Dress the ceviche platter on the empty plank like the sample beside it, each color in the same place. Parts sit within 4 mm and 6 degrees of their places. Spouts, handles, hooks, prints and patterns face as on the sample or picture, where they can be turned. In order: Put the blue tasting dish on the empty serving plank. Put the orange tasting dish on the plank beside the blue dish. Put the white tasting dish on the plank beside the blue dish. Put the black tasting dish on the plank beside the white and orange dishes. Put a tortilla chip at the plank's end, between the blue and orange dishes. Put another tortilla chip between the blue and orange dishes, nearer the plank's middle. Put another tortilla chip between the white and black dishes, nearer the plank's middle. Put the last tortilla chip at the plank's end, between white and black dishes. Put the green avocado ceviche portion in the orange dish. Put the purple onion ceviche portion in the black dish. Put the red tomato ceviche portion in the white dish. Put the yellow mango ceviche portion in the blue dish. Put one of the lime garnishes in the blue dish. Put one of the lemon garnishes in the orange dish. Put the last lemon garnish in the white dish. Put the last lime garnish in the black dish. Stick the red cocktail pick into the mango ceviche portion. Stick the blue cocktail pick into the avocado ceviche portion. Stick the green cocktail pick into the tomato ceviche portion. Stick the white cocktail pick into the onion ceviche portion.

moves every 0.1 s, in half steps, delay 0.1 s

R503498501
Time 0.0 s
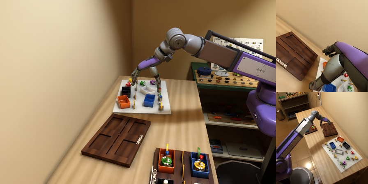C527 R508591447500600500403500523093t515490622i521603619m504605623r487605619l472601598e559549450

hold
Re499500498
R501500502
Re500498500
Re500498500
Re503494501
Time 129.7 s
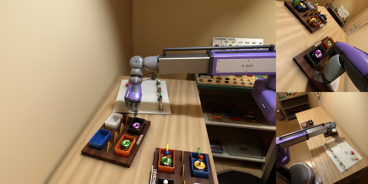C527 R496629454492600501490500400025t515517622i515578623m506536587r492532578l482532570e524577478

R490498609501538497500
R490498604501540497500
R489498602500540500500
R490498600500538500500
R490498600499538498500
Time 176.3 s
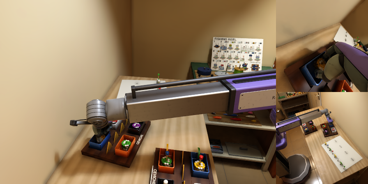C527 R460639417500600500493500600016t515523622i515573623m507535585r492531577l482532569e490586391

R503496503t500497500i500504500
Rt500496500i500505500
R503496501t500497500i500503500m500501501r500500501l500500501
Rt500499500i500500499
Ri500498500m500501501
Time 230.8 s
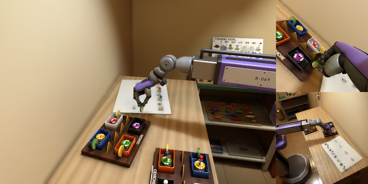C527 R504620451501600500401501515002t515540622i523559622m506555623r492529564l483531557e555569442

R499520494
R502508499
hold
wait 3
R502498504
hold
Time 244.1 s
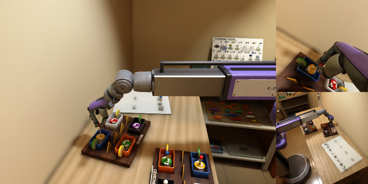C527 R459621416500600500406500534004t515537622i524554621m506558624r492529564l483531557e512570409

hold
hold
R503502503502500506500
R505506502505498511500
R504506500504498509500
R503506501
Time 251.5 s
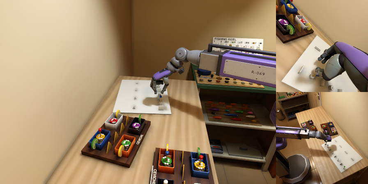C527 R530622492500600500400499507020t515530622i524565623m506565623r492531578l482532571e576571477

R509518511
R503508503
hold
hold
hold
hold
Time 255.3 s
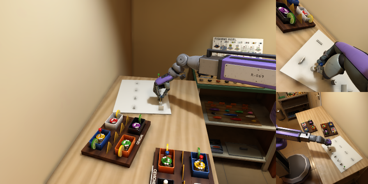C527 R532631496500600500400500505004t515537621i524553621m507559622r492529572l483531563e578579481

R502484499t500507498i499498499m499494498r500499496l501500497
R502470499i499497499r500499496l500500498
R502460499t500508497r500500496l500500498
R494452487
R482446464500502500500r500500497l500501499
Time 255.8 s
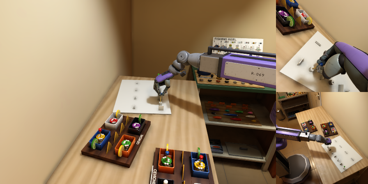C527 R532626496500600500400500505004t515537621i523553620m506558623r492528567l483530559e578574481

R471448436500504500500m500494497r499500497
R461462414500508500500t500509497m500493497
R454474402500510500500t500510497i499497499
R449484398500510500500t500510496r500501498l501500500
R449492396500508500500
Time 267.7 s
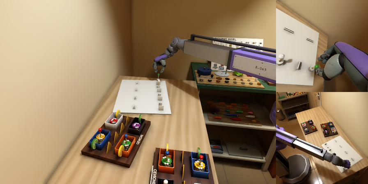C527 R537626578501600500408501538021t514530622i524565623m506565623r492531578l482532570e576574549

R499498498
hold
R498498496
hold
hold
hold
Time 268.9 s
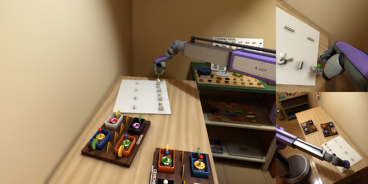C527 R537630578500600500408500539021t514530622i524565623m506565623r492531578l482532570e576578548

R501504497
hold
R502498499t501503499i500496499m500498500
Rt501506500i500493499m500495500
hold
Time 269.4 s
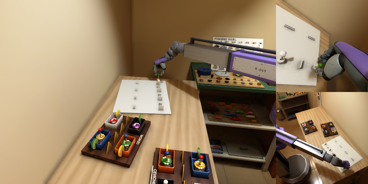C527 R537631578500600500408500539020t515530622i524564623m506565623r492531578l482532570e576579548

Rt500505500i500498500m500495500
Rt500504500i500498500m500495500
Rt500505500i500495499m500495500
Rt500500499m500500499
Ri500495499m500501499
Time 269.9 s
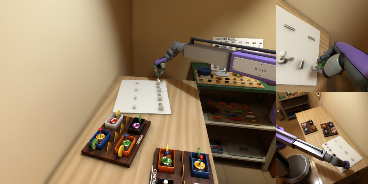C527 R537631578500600500408500539007t515536623i524556621m506559624r492531578l482532570e576579548

Rt500506498i500499500m500496499
Rt500510497i499498499m500493498r500499497l501500498
Rt500511497m499493498r500499496l502499496
Ri499497499m499493497r500499496
Rr500499496l502499496
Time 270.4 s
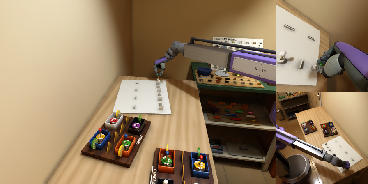C527 R537631578500600500408500539004t516538622i524554621m507559624r492531576l482531568e576579548

Rt500508497r500499496l502499496
Rr500499496
Rr500499496l501500497
hold
Rr500499496l500500498
hold
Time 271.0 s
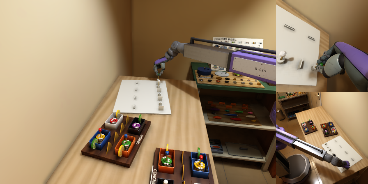C527 R537631578500600500408500539003t516538622i523553621m506559623r492529570l484530561e576579548

R504498498t499508497m500492497r500499496l500500498
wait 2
Rr500500498l500501499
hold
R501490497
R501480497i500499500r499501498
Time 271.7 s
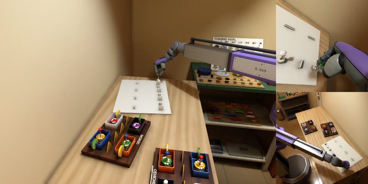C527 R537631578500600500408500539003t516538622i523553620m506559624r492528566l483531558e577579548

R501468497
R501458497
R494446485500502500500
R482436464
R471440436500504500500
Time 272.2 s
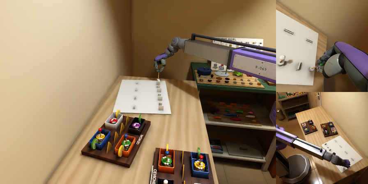C527 R536623577500600500408500540003t516538622i524553621m506559624r492529565l483531557e576572547

R459450415500504500500
R450466399500506500500
R449480396500506500500i499498499r500500498l501500500
R448490394500506500500t499510496m500491496
R448494394500506500500t499511496i499497499
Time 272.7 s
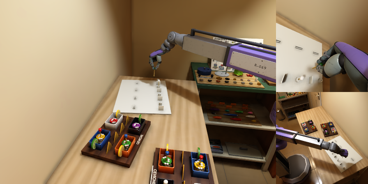C527 R526612555500600500410500544003t516538622i524553621m506559624r492529565l483531557e567563526

R448496394500506500500m499490496
R448498394498506501500
R447500392498506501500
R448500394500506500500
R448498394500508500500
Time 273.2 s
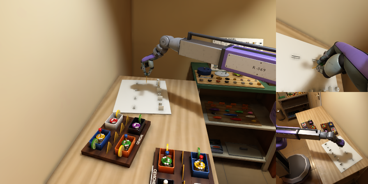C527 R510612525500600500413500549003t515538622i523552620m506559624r492529564l483531557e554562495

R448498394500508500500
R448498394500506500500
R448498394498506501500
R448498394498508501500
R449498396
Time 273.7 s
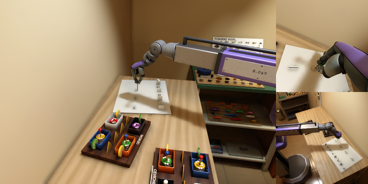C527 R498612500500600500416500555003t515538622i523552620m506559624r492529564l483531557e544562475

R449498396500506500500
R449498396500506500500
R448498394498506501500
R449498396498506501500
R448500394498506501500t498511496
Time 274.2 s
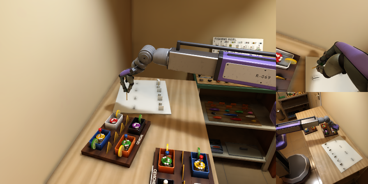C527 R482612470500600500420500560003t515538622i523552620m506559624r492529564l483531557e529562446

R450504393500506500500
R455514406501504502500
R464530426498504501500
R478538455498502501500
R491534480500502500500
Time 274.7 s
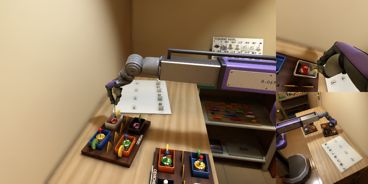C527 R471615448500600500423500563002t515538622i523552620m506559624r492529564l483531557e520565429

R500522496
hold
hold
hold
hold
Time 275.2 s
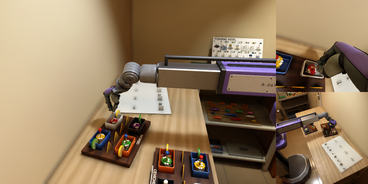C527 R470621445500600500423500564002t515538622i523552620m506559624r492529564l483531557e518570426

R503498503
R504498505
hold
Ri500499500m500489495
hold
hold
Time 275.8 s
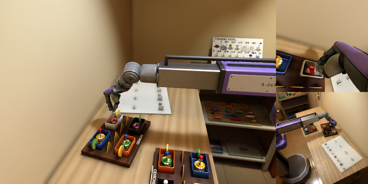C527 R470621446500600500423500564003t515538622i523552620m506559624r492529564l483531557e519570426

R503500497506498499500
R504504494513498499500
R502506495511500500500
R502506499
hold
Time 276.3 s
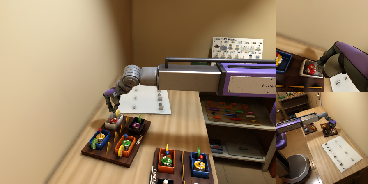C527 R470622445500600507423496564003t515538622i523552620m506559624r492529564l483531557e519572423

hold
hold
R504500500502500499500
hold
R503502501
R503506501
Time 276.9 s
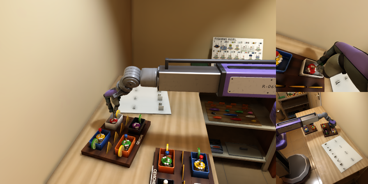C527 R470622445501600507423496564003t515538622i523552620m506559624r492529564l483531557e519572423

R503508501
R503508501t499508498m500492497
Rt500503499m500497499r500500499
R501502502t500500499i500501500m500501500r500500499
Rt500499500r499500500
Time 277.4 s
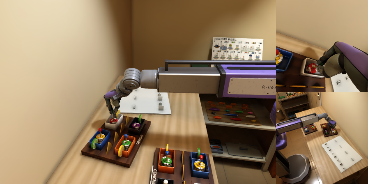C527 R470624445501600508423496564003t515537622i523551620m507559624r492529564l483531557e519574423

Rt500499500i500502501m500501500r499500500
Rt500499500r500500499
Rt500497500i500504501m500503500r500500499
Rt500494500i500509502m500506499r500500503l500500503
Ri500510502r500499505l500500505
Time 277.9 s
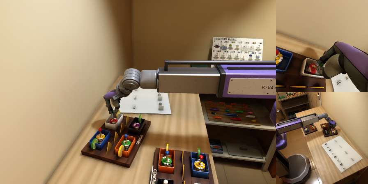C527 R470625445501600508423496564010t515534622i523555621m507562624r492528565l483531557e518574423

Rt500498500m500501499r499502509l500501510
Rl500501506
Rr500501504
R503496501m500499500r500501503l500501502
R503486501r500501503l500501502
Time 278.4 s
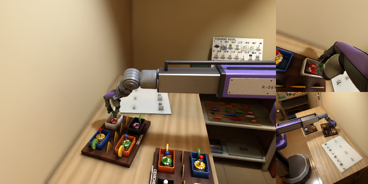C527 R470625445501600507423496564018t515531622i523564623m506565623r492530574l482532565e518574423

R504474500497500499500l500501505
R516472502492500501500r500501502
R526478504486500502500l500500502
R528488505l500500502
R521494504
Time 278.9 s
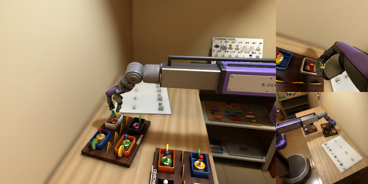C527 R473620445500600501423500564018t515531622i523564623m506564623r492531578l482532569e521570425

R512498502
hold
R503498501
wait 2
R503506501498500501500
R503512501
R503514501
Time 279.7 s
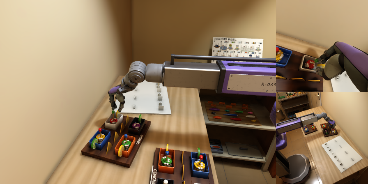C527 R475620445500600500423500564018t515531622i523564623m506564623r492531579l482532570e524569426

R503512501
R501512502
R501512502i501500500
R501512502
R501512502
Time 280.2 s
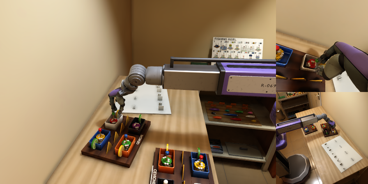C527 R475623445500600500423500564018t515531622i523564623m506564623r492531579l482532570e524572426

hold
Ri500501500
R502494499
R502484499
R500484500
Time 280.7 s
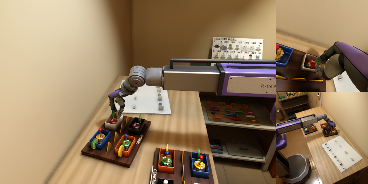C527 R475624445500600500423500564018t515531622i524563623m506564623r492531579l482532570e524573426

hold
hold
hold
R508492508498498501500
R512486517t500499500m500501500
R522482536501496502500
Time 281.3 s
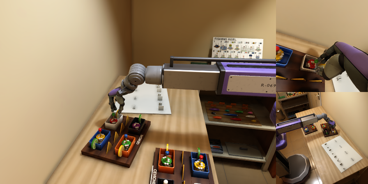C527 R475622446500600500423500563018t515531622i524564623m506564623r492531579l482532570e524571427

R534486555500492500500
R547488578500488500500
R555490592500486500500
R557494597500484500500
R557496597500484500500
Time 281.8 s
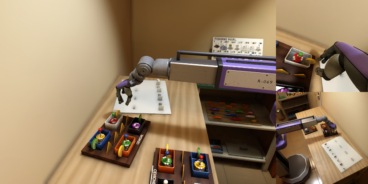C527 R484619461500600499418500557020t515530622i524564623m506565623r492531579l482532570e533569441

R557498597500484500500
R559498597500482500500
R559498597500482500500
R559498597501482502500
R557498597503482501500
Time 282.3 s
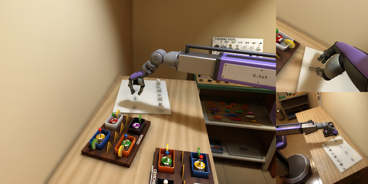C527 R500619489500600499409500542020t515530622i524564623m506565623r492531579l482532570e550568470

R557498597502482499500
R556498596500482500500
R558498595500482500500
R559498597502480499500
R557498597502482499500
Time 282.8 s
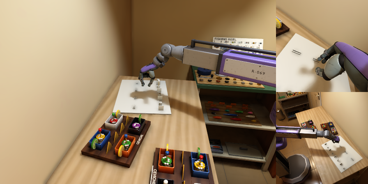C527 R513619511499600499404500528020t515530622i524564623m506565623r492531579l482532570e560568491

R556500596500482500500
R556504596500484500500
R556506596500484500500
R555510592499486498500
R547518580501488497500
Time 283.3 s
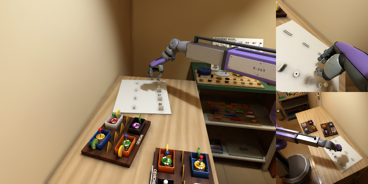C527 R528620536499600500401499512020t515530622i524564623m506565623r492531579l482532570e571569517

R538524562502490499500
R524524535
R512522517500498500500
R503512503
hold
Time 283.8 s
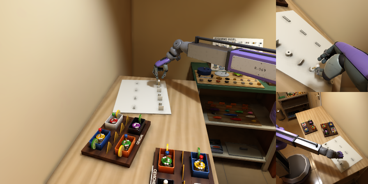C527 R536626550500600500400500505020t515530622i524564623m506565623r492531579l482532570e577574532

hold
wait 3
R501498497
R498500496
hold
hold
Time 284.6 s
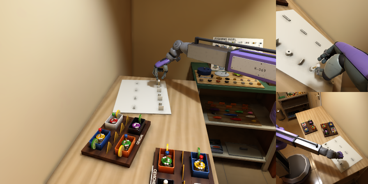C527 R536626550500600500400500505020t515530622i524564623m506565623r492531579l482532570e577575532

hold
R500504500
R496510502
R496516502
R498516501
R502514499
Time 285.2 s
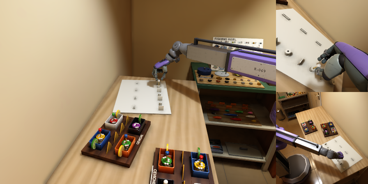C527 R535628551500600500400500505020t515530622i524564623m506565623r492531579l482532570e576577532

R502510499
hold
R501500497
R501498497t500503500i500498500m500498500
Rt500506500i500495500m500494500
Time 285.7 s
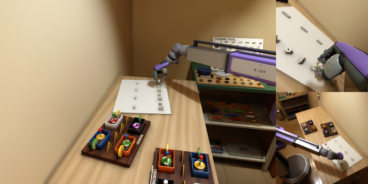C527 R535631551500600500400500505020t515530622i524564623m506565623r492531579l482532570e576579532

hold
Rt500505500i500495499m500494500
Rt500505500i500495499m500494500
Rt500500499i500495499m500499500
Rt500500499i500495499
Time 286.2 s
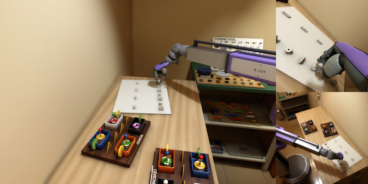C527 R535631551500600500400500505008t515535623i524558622m507559624r492531579l482532570e576579532

Rt500505498i499499499m500496498
Rt501510497i499498499m499493497r500499497l500500499
Rt501514496i499497499m499491497r500499496l501499496
Rt501514495i499496498l502499496
Ri499496499m500491496r500499496l502500496
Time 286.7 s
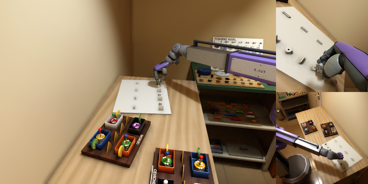C527 R535631551500600500400500505004t515537622i524554621m506559624r492531577l482532569e576579532

Rt500508497i499499499m500491496r500499496l502500496
Rr500499496l501499496
Rr500499496l501499496
Rm499492497r500499496l500499496
R502492499
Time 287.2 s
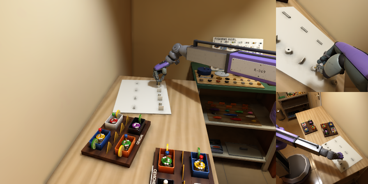C527 R535631551500600500400500505004t515537622i523553621m507559624r492529572l484531562e576579532

R502482499r500499496l500500498
R501470497
R501460497t499508497r500500496l500501499
R498448490
R493432475500502500500
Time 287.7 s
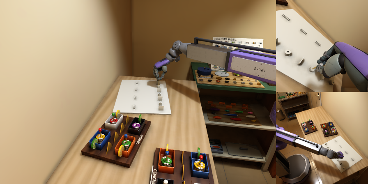C527 R535626550500600500400500505004t515537622i523553621m506559624r492528567l483530558e577574532

R484432448500504500500
R476446419500506500500r500500497
R469468398500508500500
R465484389500508500500t499509497m500491496l501500500
R464494387500508500500t499510496i500498499
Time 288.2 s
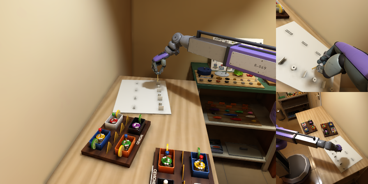C527 R530612535500600500400500509004t515537622i523553621m506559624r492529565l483531557e573563516

R464498387500508500500t499512496i500497499m500490495
R464498387500508500500
R464498387498508501500
R465498389498508501500i499498500m499490496
R466500391500508500500
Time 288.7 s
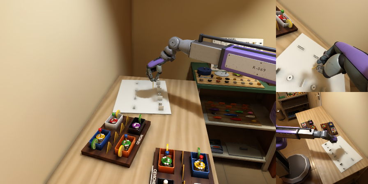C527 R520612506500600500401500517003t515538622i523552620m507559624r492529565l483531557e567562488

R465500389500508500500
R465498389498508501500
R465498389498508501500
R465498389500508500500
R465500389500508500500
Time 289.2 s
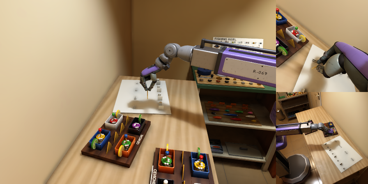C527 R511612477500600500403500524003t515538622i523553621m506559624r492529565l483531557e560562461

R467500388498508501500
R465502389499506503500
R466504391499506503500
R470516400500506500500
R475530417500506500500t499511496m499489495
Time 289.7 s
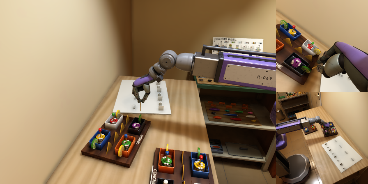C527 R501613445500600500405500531003t515538622i523553621m506559624r492529565l483531557e552564431

R483536446
R493532475
R499522494t499509497i500499500
Rt499507497i501500500m500491496
R503500501
